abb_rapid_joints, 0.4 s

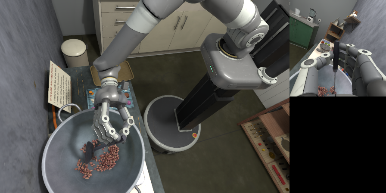R joints -10 56 0 94 -55 -104 127, 602 372 443, -9 100 -4, 90 10 43, 9, tips 0 -22 175, 30 11 178, 0 11 178, -30 10 177. Torso joints 955. Base. Camera 615 505 950, -21 -47 -86, -98 11 18
MoveAbsJ [-9.6,56.2,0.0,93.6,-54.9,-103.6,126.9], vmax, fine, tool0;
g_MoveTo 9.4;
Set_thumb [0.0,-22.0,175.3];
Set_index [30.3,10.8,177.7];
Set_middle [0.0,10.7,177.6];
Set_ring [-30.3,10.5,177.3];
Set_torso [955.1];
Set_base [0.0,0.0,0.0];

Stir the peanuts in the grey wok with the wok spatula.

MoveAbsJ [-5.0,65.2,7.2,85.1,-49.9,-110.8,121.9], vmax, fine, tool0;
g_MoveTo 0.0;
Set_thumb [0.0,5.8,162.7];
Set_index [30.3,-4.3,170.9];
Set_middle [0.0,-6.9,169.0];
Set_ring [-30.3,-3.5,171.3];
